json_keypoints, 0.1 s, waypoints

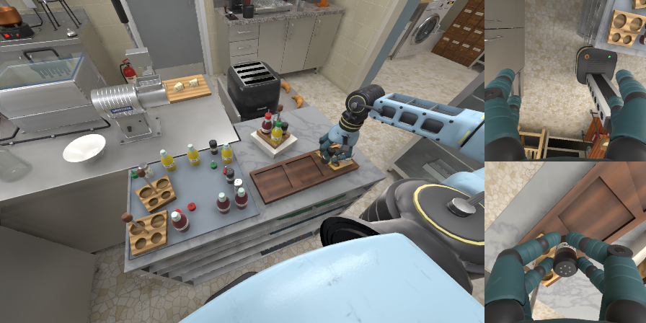R 315 -519 124, 0 1 -100, 77 64 1, 5, tips 19 -12 129, 19 8 127, -19 22 131, -19 -21 131. L 357 359 357, 0 0 -100, 0 -100 0, 112, tips 19 66 131, 19 -66 131, -19 -66 131, -19 66 131. Base. Head -30 52. Camera 117 -38 614, 53 -31 -79, -50 -87 0
{"right": {"points": [314.7, -520.7, 243.5, 305.4, -527.2, 123.4, 324.3, -511.5, 123.6], "thumb": [18.6, -12.3, 128.6], "index": [18.6, 8.5, 127.3], "middle": [-18.6, 21.6, 130.9], "ring": [-18.6, -21.4, 130.9]}, "left": {"points": [357.1, 359.4, 476.9, 356.9, 293.4, 357.0, 356.9, 425.1, 356.8], "thumb": [18.6, 66.1, 131.0], "index": [18.6, -66.1, 131.0], "middle": [-18.6, -66.1, 131.0], "ring": [-18.6, 66.1, 131.0]}, "base": [0.0, 0.0, 0.000], "head": [-0.522, 0.909]}

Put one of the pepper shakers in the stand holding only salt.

{"right": {"points": [295.6, -571.1, 227.2, 285.9, -577.6, 107.2, 306.2, -564.5, 107.2], "thumb": [18.5, -12.1, 128.5], "index": [18.6, 8.3, 127.3], "middle": [-18.6, 8.7, 126.2], "ring": [-18.6, -8.5, 126.2]}, "left": {"points": [357.0, 359.4, 476.6, 357.0, 293.5, 356.7, 356.9, 425.2, 356.6]}, "base": [0.0, 0.2, 0.000], "head": [-0.508, 0.902]}
